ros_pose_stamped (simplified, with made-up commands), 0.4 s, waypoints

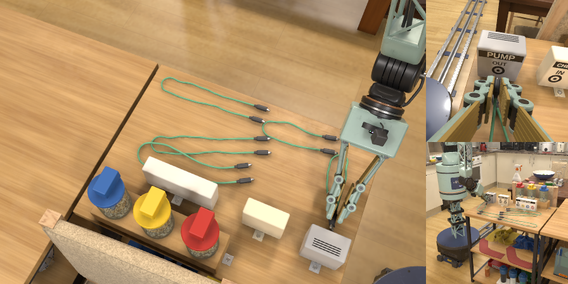R 455 133 811, -35 67 -66, 89 46 1, 11. Base. Camera 378 521 1795, 36 -25 -90, -62 -78 -3
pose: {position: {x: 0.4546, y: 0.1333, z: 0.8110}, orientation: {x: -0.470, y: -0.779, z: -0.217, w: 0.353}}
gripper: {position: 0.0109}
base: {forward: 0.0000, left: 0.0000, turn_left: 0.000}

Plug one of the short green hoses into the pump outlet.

pose: {position: {x: 0.4501, y: 0.1399, z: 0.8069}, orientation: {x: -0.473, y: -0.777, z: -0.218, w: 0.353}}
gripper: {position: 0.0004}
base: {forward: -0.0001, left: -0.0001, turn_left: 0.000}
